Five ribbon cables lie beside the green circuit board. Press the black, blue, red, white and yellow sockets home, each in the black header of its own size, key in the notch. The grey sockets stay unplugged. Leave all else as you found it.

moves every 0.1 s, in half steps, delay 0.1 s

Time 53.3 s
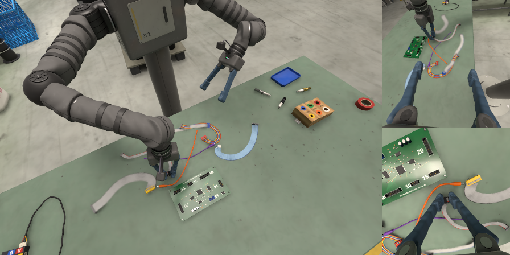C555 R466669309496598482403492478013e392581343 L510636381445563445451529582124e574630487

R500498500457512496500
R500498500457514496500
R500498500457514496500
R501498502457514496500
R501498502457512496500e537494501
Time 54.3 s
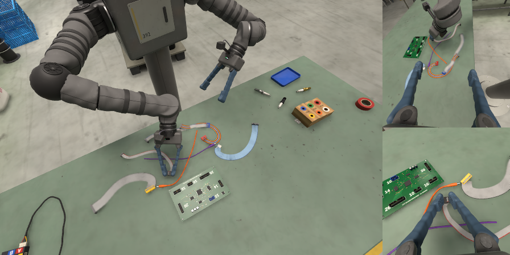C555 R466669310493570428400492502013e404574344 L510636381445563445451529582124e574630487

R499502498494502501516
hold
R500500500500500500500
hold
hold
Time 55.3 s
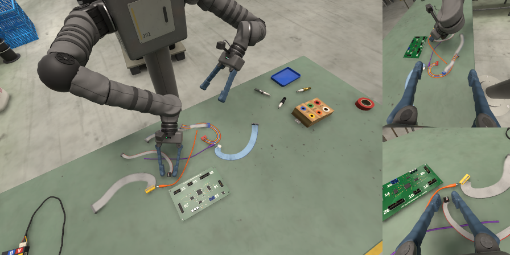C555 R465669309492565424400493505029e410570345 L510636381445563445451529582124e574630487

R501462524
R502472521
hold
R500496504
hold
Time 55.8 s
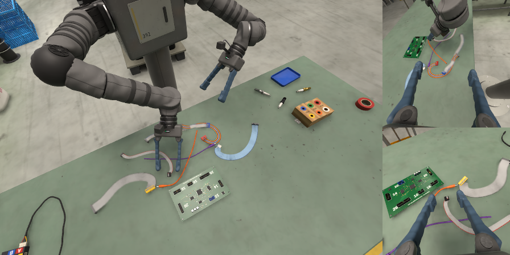C555 R466663312492565424400493505057e410565346 L510636381445563445451529582124e574630487

hold
hold
R502494499508496503500
R500490500517490502488
R500484500527484504500
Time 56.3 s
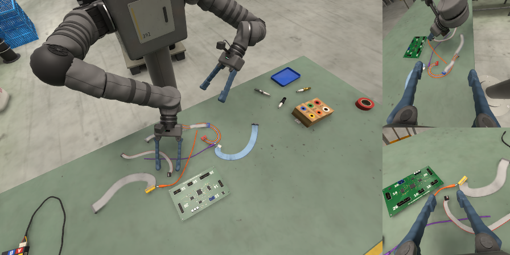C555 R466662313492565425400493504057e410565346 L510636381445563445451529582124e574630487

R498484501533478503500
R498482501535474502500
R497484499536470499500
R496488500535468497500
R495490498532466497500
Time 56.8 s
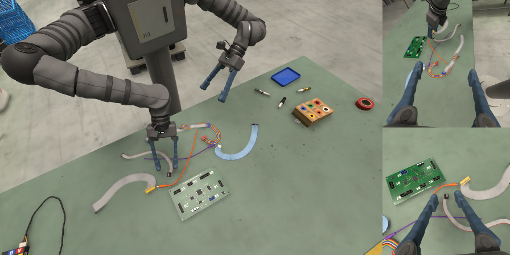C555 R465659313501580441401491487045e394562345 L510636381445563445451529582124e574630487

R495492498530464493500e420502506
R494494497528464490500
R494496497527464486500
R494496497524462485500
R494498497520462483500
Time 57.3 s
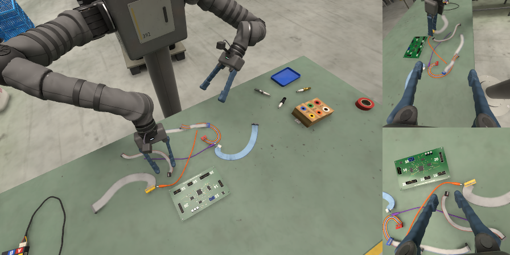C555 R464657312518591462408502461045e377563346 L510636381445563445451529582124e574630487

R493498495517460482500
R490502494516462478500
R490502494513462477500
R490504494509462475500
R492502493507462474500
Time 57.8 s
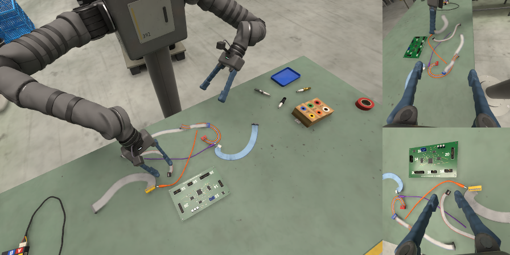C555 R462657312540590484426521437045e364569349 L510636381445563445451529582124e574630487

R491506491505462470500
R492506493502464470500
R492506493501464468500
R493506495498466467500
R492506493496468466500
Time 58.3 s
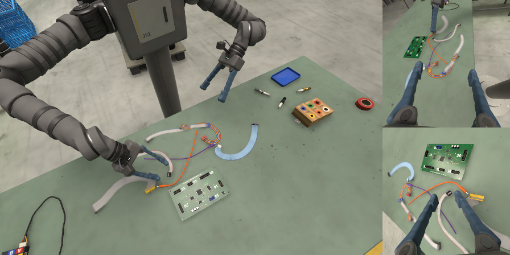C555 R461658310560580500451536420045e354579352 L510636381445563445451529582124e574630487

R493508495495470464500
R493508495491472462500
R495508496490474460500
R495508496488476461500
R497506495487478459500
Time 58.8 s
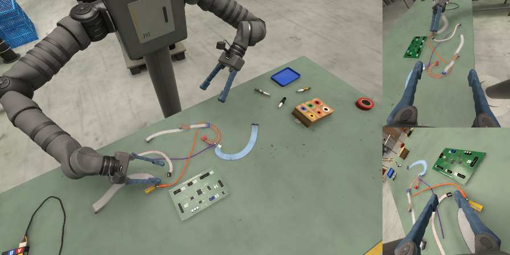C555 R459660309578562511480541411045e350591354 L510636381445563445451529582124e574630487

R501508497487480459500
R502508499485484458500
R502506499485488463500
R502504499488492468500
R502502499491496480500
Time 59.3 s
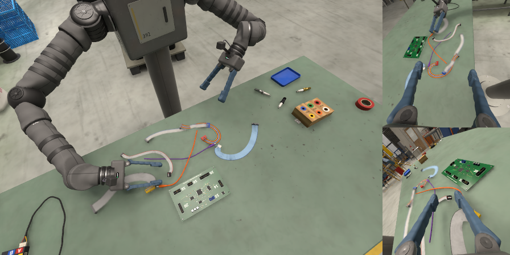C555 R459661308590539517503534406045e351603356 L510636381445563445451529582124e574630487

hold
hold
R500502500
hold
hold
hold
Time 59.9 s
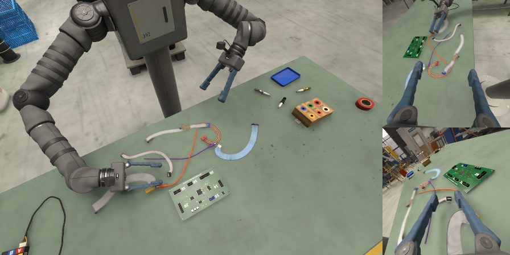C555 R459662308593534517506531405045e351606357 L510636381445563445451529582124e574630487

R520508503500500500483
R537514505
R545522508
R534524505e527510490
R520530503
R507530501
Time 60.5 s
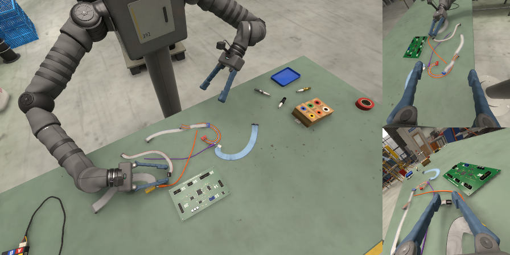C555 R465664309593534517506532405030e355609356 L510636381445563445451529582124e574630487

R503524501
R500516500501500502500
R500516500501500502487
hold
hold
hold
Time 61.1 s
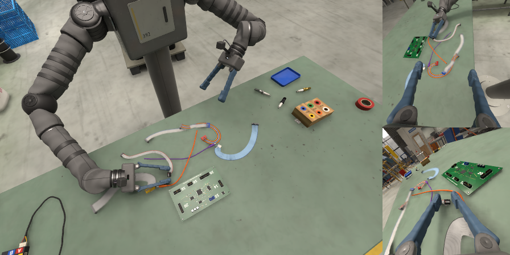C555 R466667309593533517506531405027e357610356 L510636381445563445451529582124e574630487

hold
R499512507504500503500
R499514507496500502500
R498516510485500501500
R498518510473500501500
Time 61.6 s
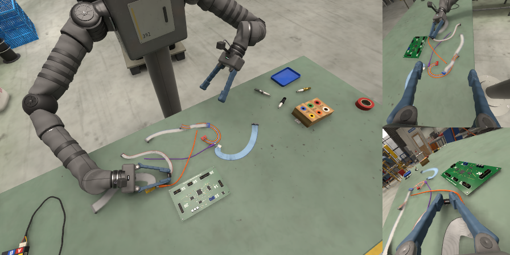C555 R467667309593533516506531405016e357610356 L510636381445563445451529582124e574630487

R498520510469500501500
R498520510466500500500
R497522508466498500500
R499522507471498509500
R501524506481498524500
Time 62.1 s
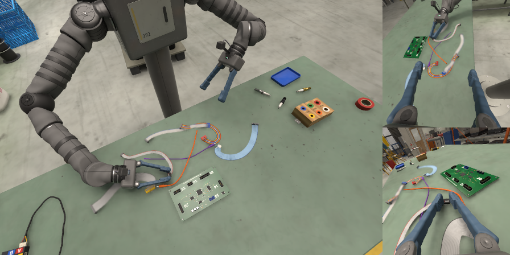C555 R467668310593534509505510401016e352611358 L510636381445563445451529582124e574630487

R500522504490498537500
R500522504497498545500
R499522503500500538500
hold
R496520502501500511493
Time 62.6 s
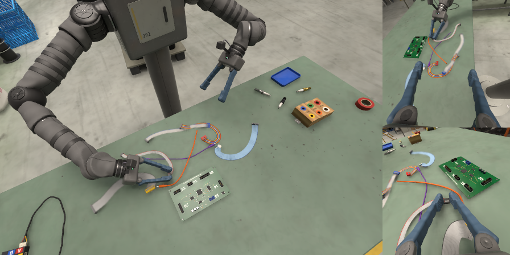C555 R467669310583555505506500400016e353600355 L510636381445563445451529582124e574630487

hold
hold
R495518503501500502504
hold
hold
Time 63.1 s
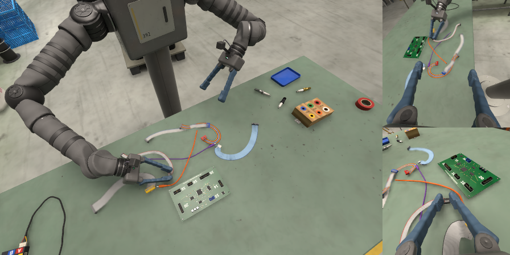C555 R467669310581558505506500400016e354599354 L510636381445563445451529582124e574630487

hold
hold
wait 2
R495506503505504509500
R496492502511508517500
R500478500519514524500
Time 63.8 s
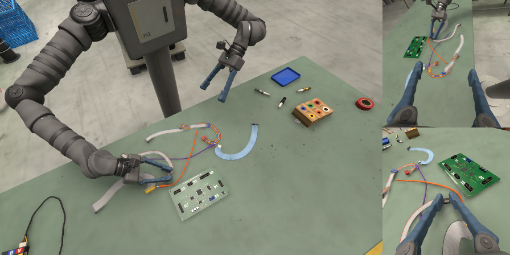C555 R467669310581558505506500400016e354598354 L510636381445563445451529582124e574630487

R506466499524518528500e529428478
R512464498524522533500e541422474
R516468496523524535500
R519476497523524535500
R520480496520526534500
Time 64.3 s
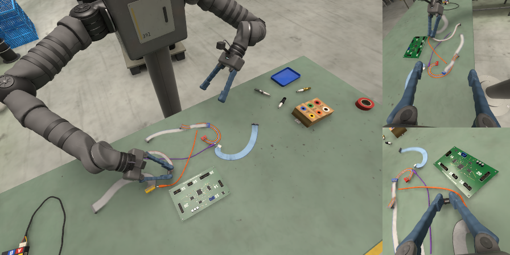C555 R468664310570571505493514401016e359585350 L510636381445563445451529582124e574630487

R522484495520526534500
R524486494518528534500
R524490494518528534500
R524494494516530535500
R526496493514530535500
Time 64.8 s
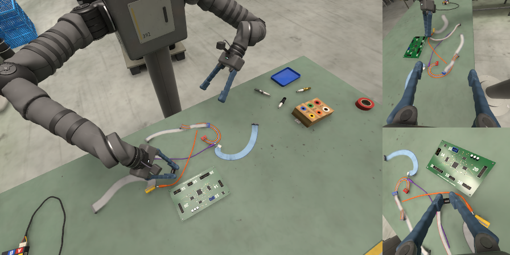C555 R473661309552585506470525408016e374574345 L510636381445563445451529582124e574630487

R526498493511530535500
R526500493510530536500
R526502493507532535500
R526504493507532535500e599490504
R525508491504532534500e599500507
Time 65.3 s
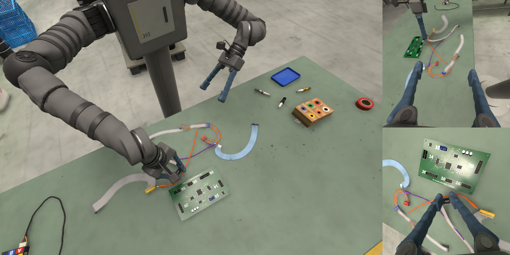C555 R479660308528596506442522422016e394566344 L510636381445563445451529582124e574630487

R522512491504532534500e598514509
R519514490502532533500e597522512
R516516492501530531500e592526515
R513516491499524528500e578528515
R508512494499516519500
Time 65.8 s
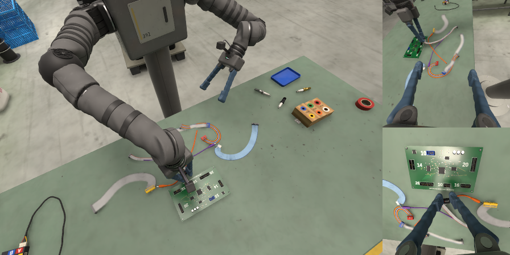C555 R483662306508600505423509437016e414569346 L510636381445563445451529582124e574630487

hold
hold
hold
hold
hold
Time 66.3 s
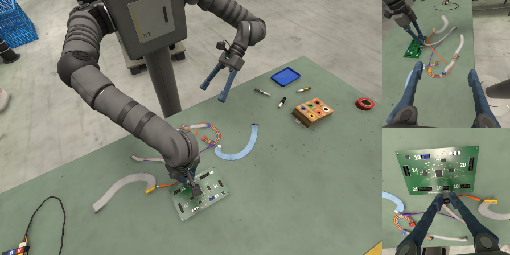C555 R484664305498600504417500444016e421572348 L510636381445563445451529582124e574630487

hold
R503508492501498502500
R506516486500494504500
R508522485498492505500
R509520486
R506516490497496504500e519526506
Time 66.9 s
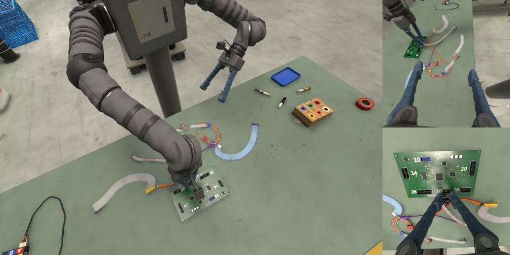C555 R485666303495600504419499442016e425574349 L510636381445563445451529582124e574630487

R506512490e514526504
R507508492
R506502490
R507500487
R506500490
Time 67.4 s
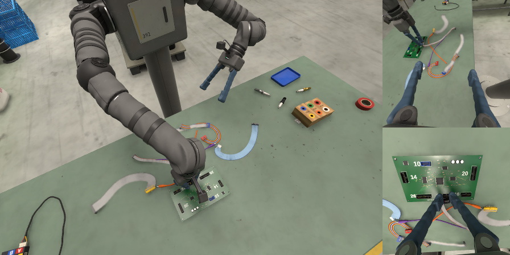C555 R486668301494600504420497441016e428579350 L510636381445563445451529582124e574630487

hold
R502500495
hold
R501500497
hold
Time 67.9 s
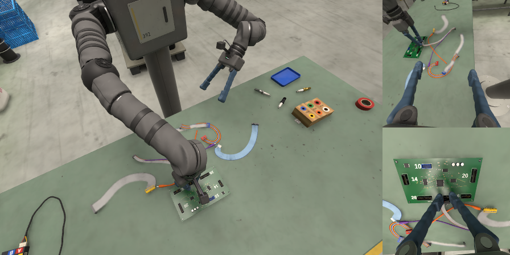C555 R487668300494600504420498441016e431580351 L510636381445563445451529582124e574630487

hold
R500494500
R498488501497500499500
R501484497489502492500
R503484492482502487500
R506492490480500483500
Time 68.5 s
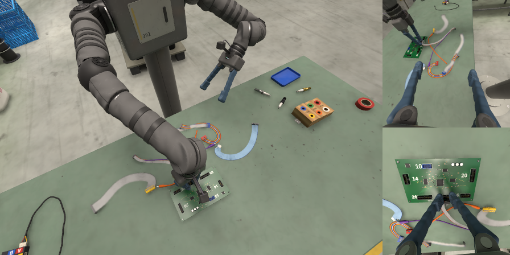C555 R487667300495600502419497441016e428578350 L510636381445563445451529582124e574630487

R506498490483500484500
R504506495490500489500
R502510499
R498512505
R496510509
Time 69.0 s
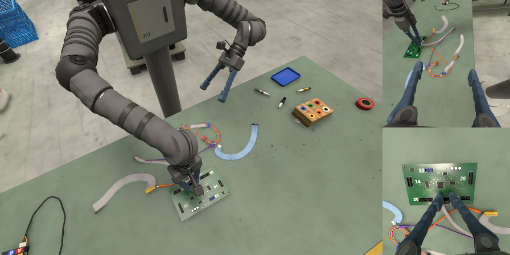C555 R488666298504599491419497442016e419574347 L510636381445563445451529582124e574630487

hold
R497508508
R498508505
hold
hold
